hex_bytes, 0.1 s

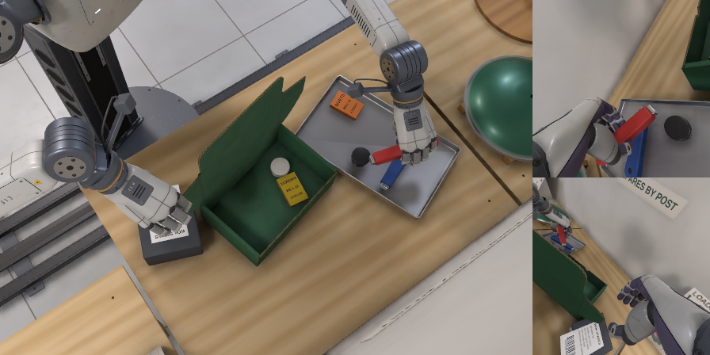R -125 955 308, 9 98 15, 86 0 -51, 44, tips 15 18 124, 21 77 125, 4 76 125, -12 77 122, -28 79 109. L 359 1155 497, 19 98 1, -21 3 98, 25, tips 16 -25 124, 21 -65 126, 4 -65 125, -12 -64 122, -28 -62 109. Base. Camera 1238, 5 94 35, 100 -5 0

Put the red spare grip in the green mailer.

8008008008008008008B080080080080080080080080080080080080080080080084C80A7BD8377FA8E7E38800800800800800800800800800800800800800800800800800800
